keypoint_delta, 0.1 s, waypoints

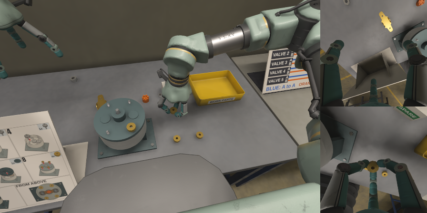R 53 468 345, 0 100 0, 99 0 10, 21, tips 0 -20 146, 16 8 145, -15 7 145. L -379 267 391, 0 100 0, 98 0 18, 142, tips 0 82 147, 71 -41 147, -71 -41 147. Camera 575, 0 79 61, 100 0 0

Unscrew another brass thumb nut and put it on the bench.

R506563500515500510486500489t500516492i483487489m514489491 L500500499500500501500499501
